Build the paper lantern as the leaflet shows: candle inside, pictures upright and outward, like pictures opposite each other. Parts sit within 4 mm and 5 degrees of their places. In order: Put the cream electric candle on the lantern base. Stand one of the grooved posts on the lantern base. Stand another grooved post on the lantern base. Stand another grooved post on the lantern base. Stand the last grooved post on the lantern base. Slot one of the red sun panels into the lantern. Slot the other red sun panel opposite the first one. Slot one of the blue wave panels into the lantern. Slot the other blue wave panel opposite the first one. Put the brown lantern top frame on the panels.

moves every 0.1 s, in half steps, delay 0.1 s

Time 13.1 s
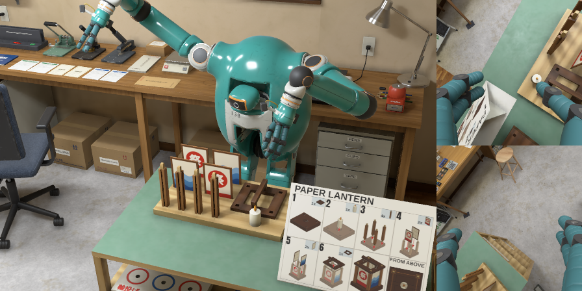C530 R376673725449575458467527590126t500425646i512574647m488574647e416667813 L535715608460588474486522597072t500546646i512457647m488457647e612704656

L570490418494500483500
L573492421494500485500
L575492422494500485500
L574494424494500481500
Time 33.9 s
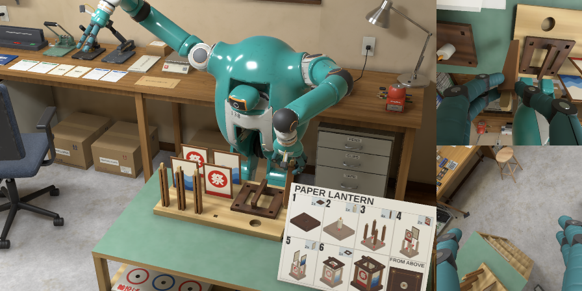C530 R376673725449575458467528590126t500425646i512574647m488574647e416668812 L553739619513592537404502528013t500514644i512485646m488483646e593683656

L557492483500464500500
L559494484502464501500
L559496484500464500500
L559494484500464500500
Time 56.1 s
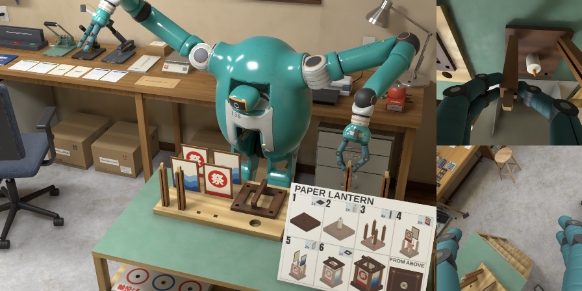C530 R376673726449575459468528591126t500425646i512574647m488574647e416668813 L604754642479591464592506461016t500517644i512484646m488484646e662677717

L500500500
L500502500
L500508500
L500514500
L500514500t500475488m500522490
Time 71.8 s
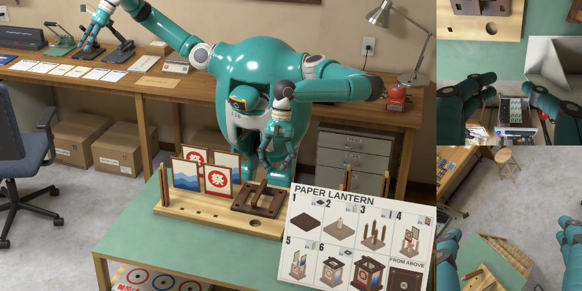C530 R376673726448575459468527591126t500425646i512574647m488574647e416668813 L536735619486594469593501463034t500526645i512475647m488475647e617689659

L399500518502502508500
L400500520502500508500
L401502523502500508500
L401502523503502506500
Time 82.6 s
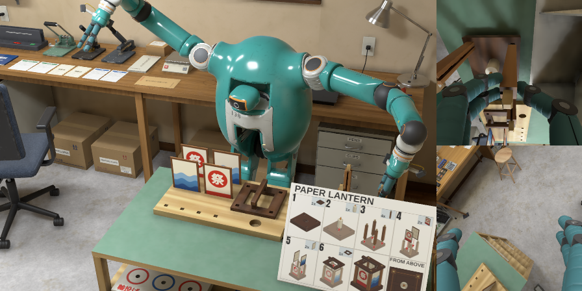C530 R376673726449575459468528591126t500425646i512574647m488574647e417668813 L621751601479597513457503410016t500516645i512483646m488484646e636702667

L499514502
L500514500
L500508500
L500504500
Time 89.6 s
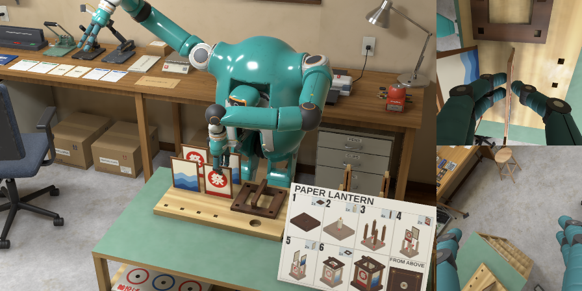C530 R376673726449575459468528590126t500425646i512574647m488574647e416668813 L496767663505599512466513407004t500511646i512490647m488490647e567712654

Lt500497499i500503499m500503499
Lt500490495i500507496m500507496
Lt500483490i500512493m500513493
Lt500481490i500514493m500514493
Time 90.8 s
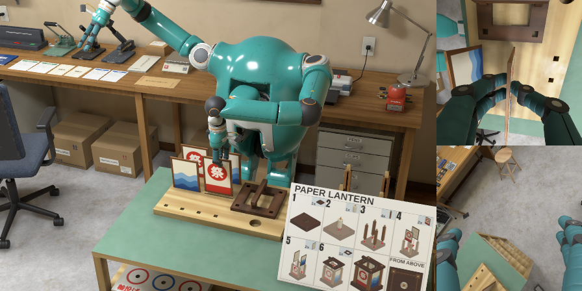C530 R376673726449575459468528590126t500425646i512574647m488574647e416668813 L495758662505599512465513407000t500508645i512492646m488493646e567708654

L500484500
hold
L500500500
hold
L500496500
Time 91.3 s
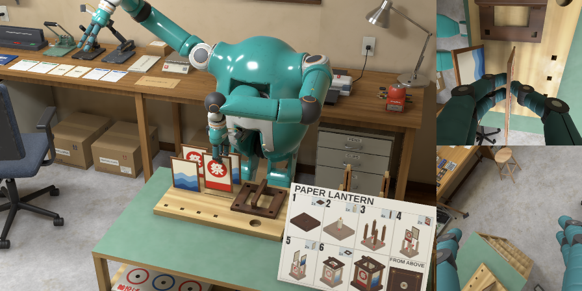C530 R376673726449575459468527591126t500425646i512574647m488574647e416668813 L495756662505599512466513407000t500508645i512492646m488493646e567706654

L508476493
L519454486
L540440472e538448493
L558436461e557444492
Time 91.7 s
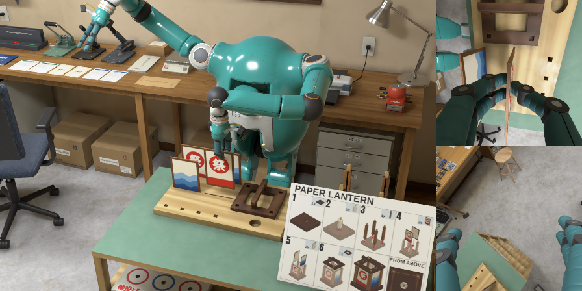C530 R376673726449575459468528590126t500425646i512574647m488574647e416668813 L498749660504599512465513407000t500508645i512492646m488493646e569703654

L569440453e565456494
L573446451500502500500e568452501
L575448450e569454504
L577450451e567458507
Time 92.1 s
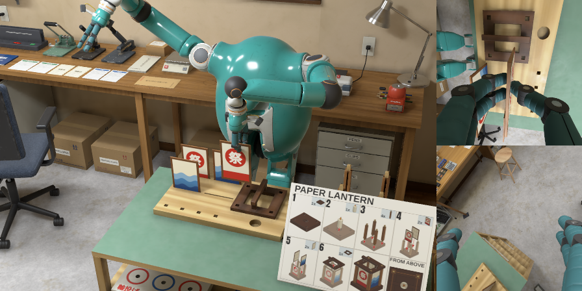C530 R376672726449575459468528590126t500425646i512574647m488574647e416668813 L514736650504599512465512407000t500508645i512492646m488493646e582692653

L580458450500500500500e565462511
L580452450497500501500
L582456451e559470517
L583460452e556468519
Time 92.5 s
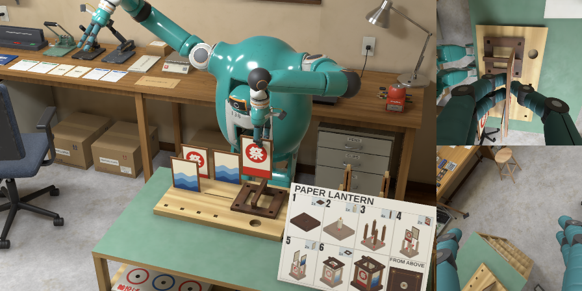C530 R376673726449575459468528590126t500425646i512574647m488574647e416668813 L531726639503599511465511407000t500508645i512492646m488493646e597684655

L582462454e554478518
L584462455e550476521
L586466456498502499500e548474524
L588464457497502501500
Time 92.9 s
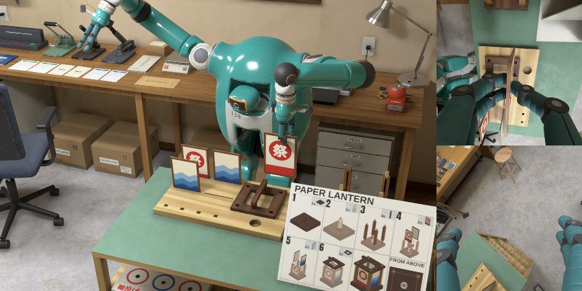C530 R376673726449575459468528590126t500425646i512574647m488574647e416668813 L550718629503599511465511407000t500508645i512492646m488493646e609678659

L592470457
L594476458e539488521
L593478460497500501500e536484522
L592480461e532494517
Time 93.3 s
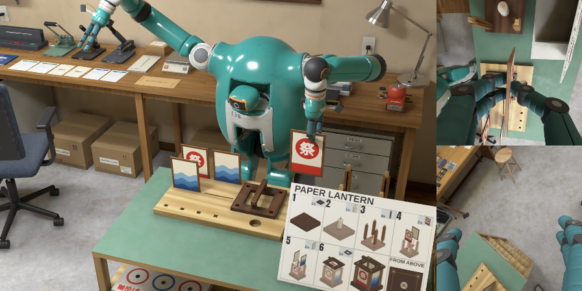C530 R376673726449575459468528590126t500425646i512574647m488574647e416668813 L570711620503599510464510407000t500508645i512492646m488493646e618675664

L595484463e528498515
L596492462
L596494462
L595500463498502499500
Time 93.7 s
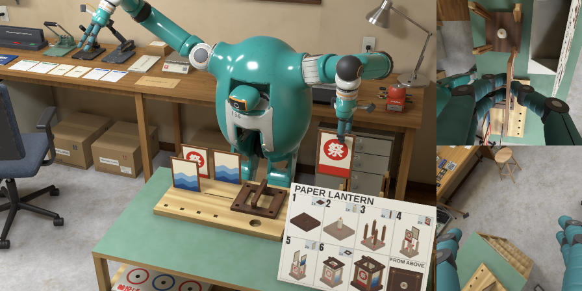C530 R376673726449575459468528590126t500425646i512574647m488574647e416668813 L591708612502600509464509407000t500508645i512492646m488493646e624674667

L584508471
L570514477498500499500
L542524486
L517528494
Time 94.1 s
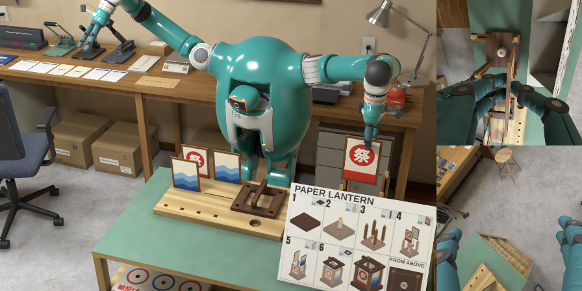C530 R376673726449575459468528590126t500425646i512574647m488574647e416668813 L608711606502600509463509407000t500508645i512492646m488493646e627676668

L504520497
hold
hold
hold
L500502500
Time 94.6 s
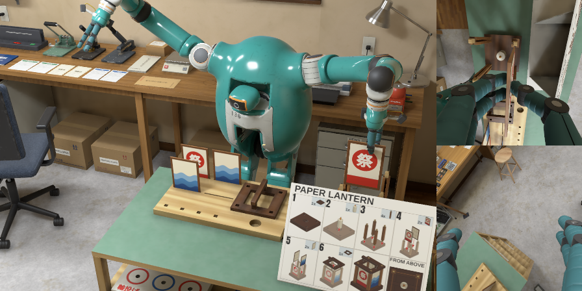C530 R376673726449575459468528590126t500425646i512574647m488574647e416668813 L609714605502600508463509407000t500508645i512492646m488493646e629677669

L500506500
L500512500
L500518500
L500520500
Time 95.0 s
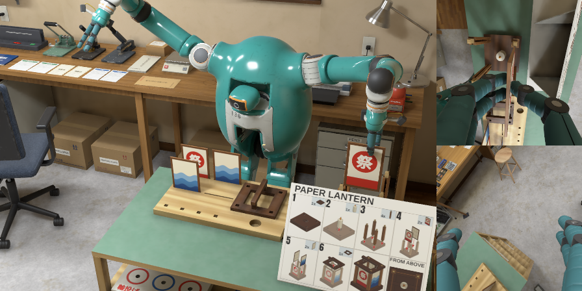C530 R376673726449575459468528590126t500425646i512574647m488574647e416668813 L609716605502600508463508407000t500508645i512492646m488493646e630678669

L500518500
L500510500
L500504500
hold
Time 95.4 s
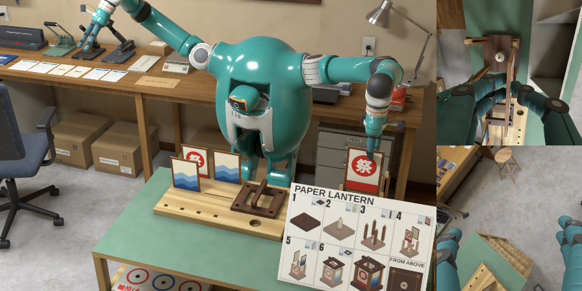C530 R376673726449575459468528591126t500425646i512574647m488574647e416668813 L609719605503600508463509407000t500508645i512492646m488493646e631679669

hold
L500502500
L500506500
L500510500
L500512500
L500512500
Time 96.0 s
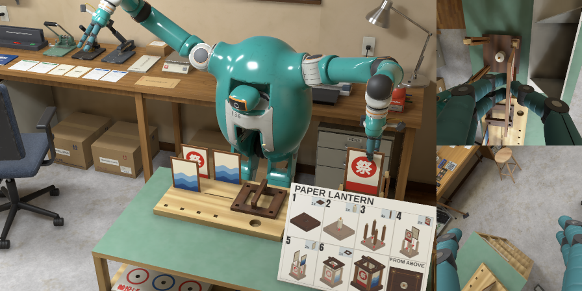C530 R376673726449575459468528590126t500425646i512574647m488574647e416668813 L609720605503600508463509407000t500508645i512492646m488493646e631680669

L500512500
L500510500
L500504500
hold
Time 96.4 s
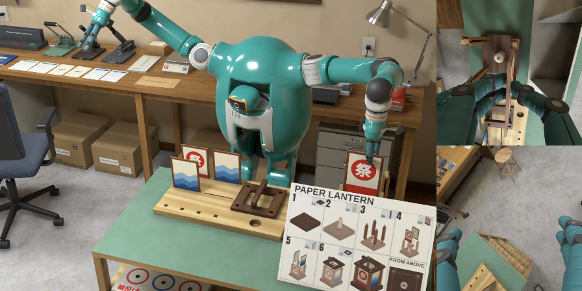C530 R376673726449575459468528590126t500425646i512574647m488574647e416668813 L609723605503600508463509407000t500508645i512492646m488493646e632680669

hold
L500512500t500484492m500513494
L500528500t500485492i500513494
L500546500t500486493i500512495m500512495
L500558500
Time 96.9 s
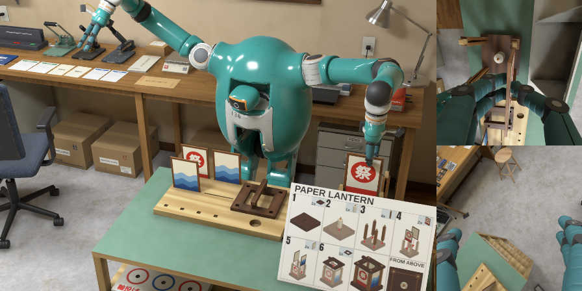C530 R376673726449575459468528590126t500425646i512574647m488574647e416668813 L609726605503600508463509407000t500508645i512492646m488493646e632681669

L500568500499500502500
L500574500
L500574500t500487494m500511495
L500572500e504514497
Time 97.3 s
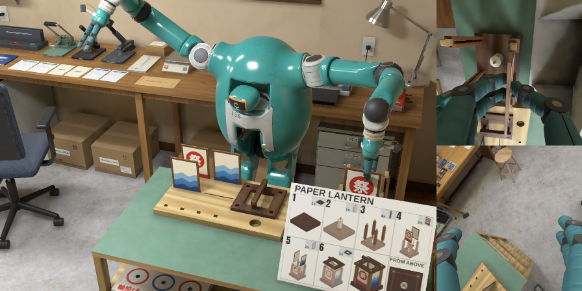C530 R376673726449575459468528590126t500425646i512574647m488574647e416668813 L609740605502600508463508407000t500508645i512492646m488492646e635686670

L500564500i500511495
L500554500
L500544500
L500534500
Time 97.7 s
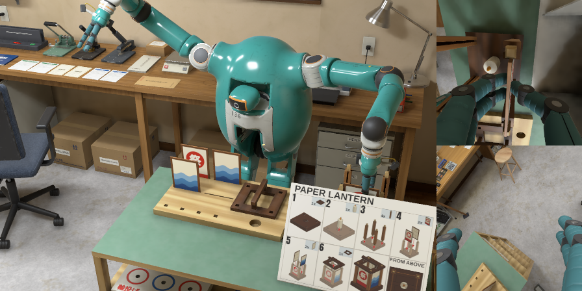C530 R376673726449575459468528590126t500425646i512574647m488574647e416668813 L609754605502600508463508407000t500508645i512493646m488492646e636689669

L500526500
L499522502
L500512500
hold
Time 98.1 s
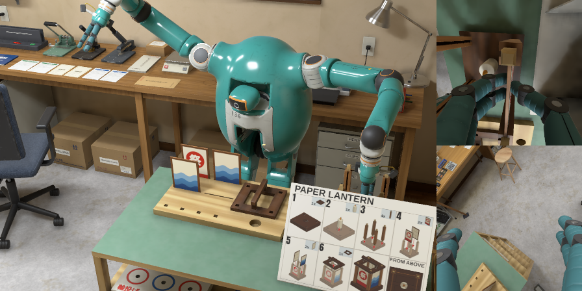C530 R376673726449575459468528590126t500425646i512574647m488574647e416668813 L609760605502600508463508407000t500508645i512493646m488492646e636691669

L500506500
hold
Lt500490495i500508496m500508496
Lt500497499i500503499m500503499
Lt500501500i500499500m500499500
Lt500502500i500498500m500498500
Lt500503500i500497500m500497500
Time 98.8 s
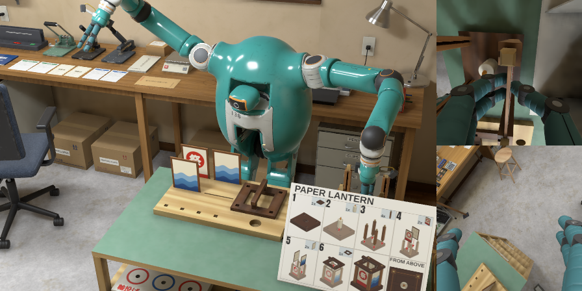C530 R376673727449575459468527591126t500425646i512574647m488574647e416668813 L609761605502600508463508407000t500509645i512492646m488492646e636691669

Lt500504500i500496500m500496500
Lt500507500i500493500m500493500
hold
hold
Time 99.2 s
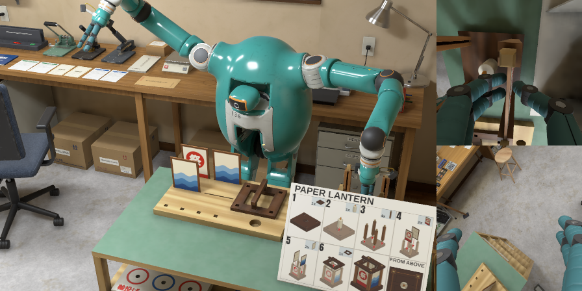C530 R376672726449575459468528590126t500425646i512574647m488574647e416668813 L609761605502600508463508407010t500514645i512487646m488487646e636691669

hold
L500496500
L500476500
L499454502t500502500i500499500m500499500
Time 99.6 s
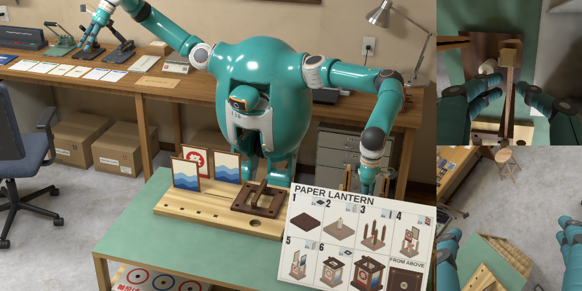C530 R376673726449575459468528590126t500425646i512574647m488574647e416668813 L609761605502600508463508407017t500518645i512483646m488483646e636691669

L495436504
L486430508m500499500
L462436527497500501500
L437448545493500501500
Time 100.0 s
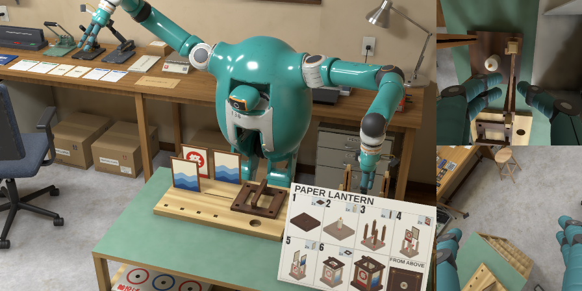C530 R376672726449575459468528590126t500425646i512574647m488574647e416668813 L608748606502600507463508407020t500519645i512483646m488483646e636687670

L422464555487500502500
L414476560482500504500
L412484561477500505500e515478522
L410490560474500506500e509480516
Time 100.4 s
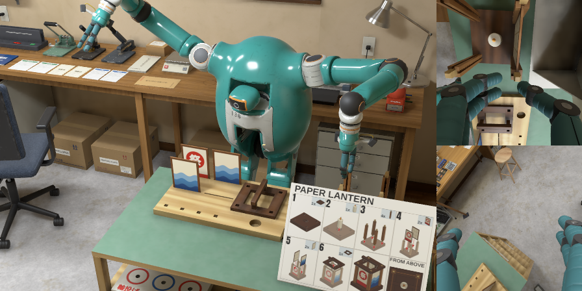C530 R376673726449575459468527591126t500425646i512574647m488574647e416668813 L592740617501600497463498407020t500519645i512483646m488482646e640683675

L409496562473500508500e504488509
L410500560475500509500e496496498
L408502559481500510500
L411506558488500509500
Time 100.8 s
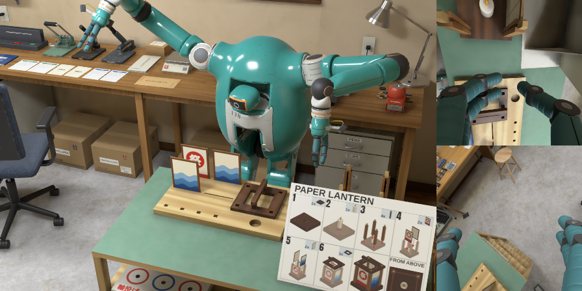C530 R376673727449575459468527591126t500425646i512574647m488574647e417668813 L571738630496597476464477410020t500520645i512482646m488482646e641680677

L411508558497502510500
L412508557504502509500
L411510558507500508500e438494459
L412510561505500507500e433492461
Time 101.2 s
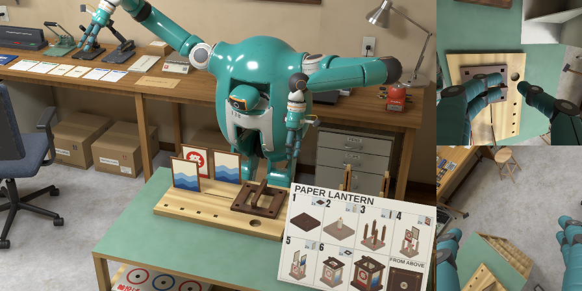C530 R376673726449575459468527591126t500425646i512574647m488574647e417668813 L552739642489596472465470411020t500520645i512482646m488482646e632680669

L413512559505502507500e427496462
L413512559505502507500
L414516560507502508500
L416514561509502509500
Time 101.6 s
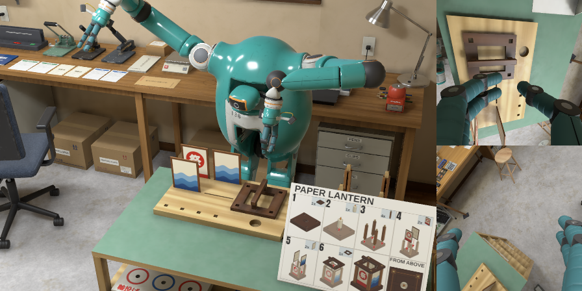C530 R376673726448575459468527591126t500425646i512574647m488574647e416668813 L532742656484596476466472410020t500520645i512482646m488482646e615679661

L416516561516502504500
L413516562523502499500e401510480
Re504496502 L413516559528502495500e399512488
L414516560529502493500e399518493
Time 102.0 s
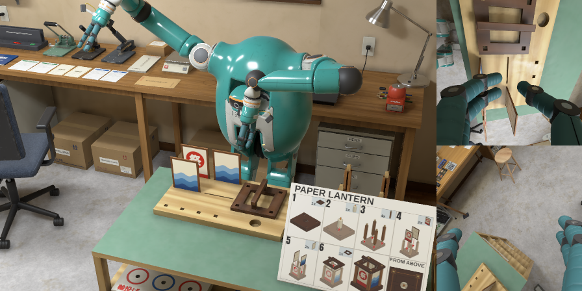C530 R377672726448575459468527591126t500425646i512574647m488574647e416668813 L513746669481597488465482408020t500520645i512482646m488482646e595681655

L414516560526502494500e400522500
L414518560524502493500
L413514559522502494500
L413516559517502494500
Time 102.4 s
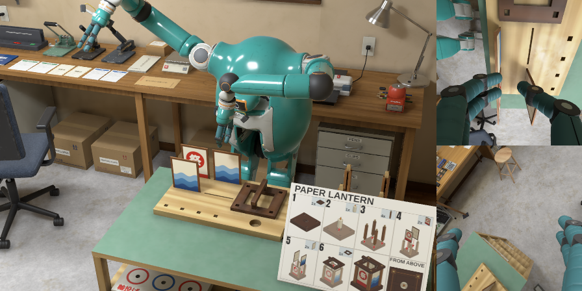C530 R376673726448575459468527591126t500425646i512574647m488574647e417668813 L494749683487599508464502407020t500520645i512482646m488482646e572686655

L422512551511500497500
L434512541506500501500
L458518527
L480526512
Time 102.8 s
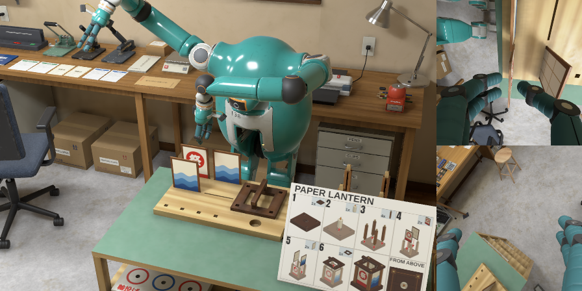C530 R376673727448575459468527591126t500425646i512574647m488574647e417668813 L477752695490598517463513408020t500520645i512482646m488482646e553690660

L494518503
hold
L500500500500500500500
hold
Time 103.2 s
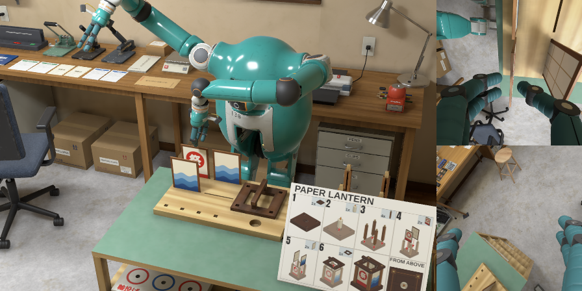C530 R376673726449575459468528591126t500425646i512574647m488574647e417668813 L474756696490598518463513408020t500520645i512482646m488482646e550692661

hold
L501516498
L503534499
L502540501502500501500
